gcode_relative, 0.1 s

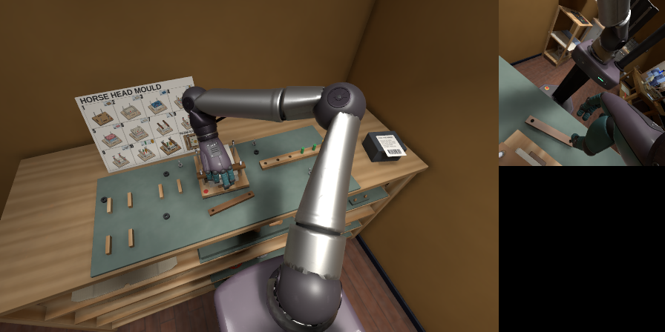R 424 70 180, 0 0 -100, -99 -11 0, 34, tips 15 23 124, 24 72 125, 6 71 125, -10 40 66, -21 39 59. Base. Camera 14 129 752, 59 -20 -78, -32 -95 0

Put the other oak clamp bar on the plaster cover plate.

G91 G1 X0.0 Y-0.6 Z-23.9 A0.0 B0.0 C0.0 S34.4
